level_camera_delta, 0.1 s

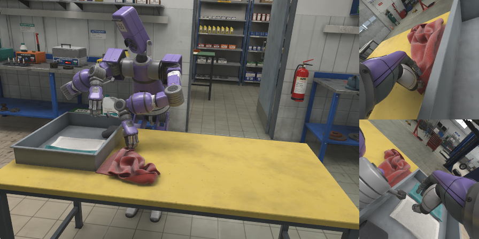R -395 470 1363, 0 100 -5, 12 -5 -99, 33, tips 15 22 124, 21 71 125, 4 71 125, -12 71 121. L -234 636 1333, 2 100 -3, -60 4 80, 11, tips 14 -33 125, 21 -62 125, 4 -56 125, -13 -52 122. Base. Camera 1453, 2 33 94, 100 -5 0

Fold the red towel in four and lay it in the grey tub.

R500500500500500500499t500500500i500500500m500501500r500500500 L501503500500500500489t501494500i500503501m500505501r500505500
